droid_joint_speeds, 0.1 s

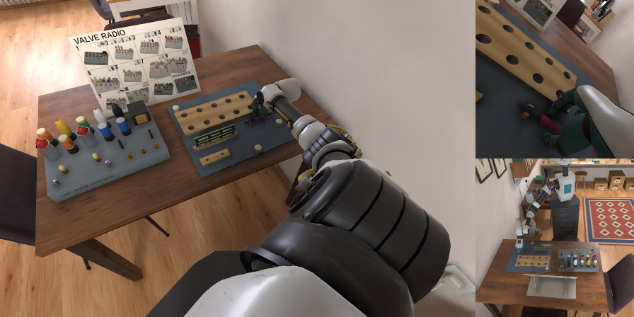R joints 15 49 58 50 -45 -3, 437 -658 30, 0 0 -100, 93 -37 0, 29, tips 15 25 125, 23 69 125, 7 68 125, -10 40 66, -22 39 59. Torso joints 356. Base. Head -49 53. Camera 55 -62 698, 37 -45 -81, -75 -66 2

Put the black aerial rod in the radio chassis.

[0.00, 0.00, 0.00, 0.00, 0.00, 0.00, 0.73, 0.000, 0.029, 0.000, -0.006, -0.023, 0.003, 0.000, -0.025, 0.000, 0.000, 0.000, 0.000, 0.000, 0.000, 0.000, 0.000, 0.000, 0.000, 0.00, 0.00, 0.00]
